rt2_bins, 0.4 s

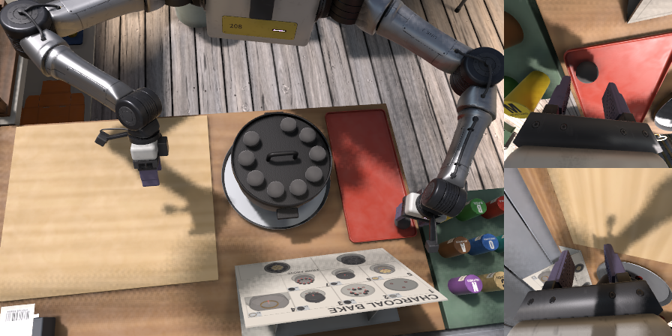R 546 -229 198, 52 9 -85, -83 -14 -53, 50. L 559 459 74, 0 0 -100, -17 -99 0, 54. Base. Camera 859 -19 1075, -37 3 -93, -7 100 6

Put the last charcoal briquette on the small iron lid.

0 128 128 128 128 128 128 120 129 129 122 128 128 128 109 128 128 128
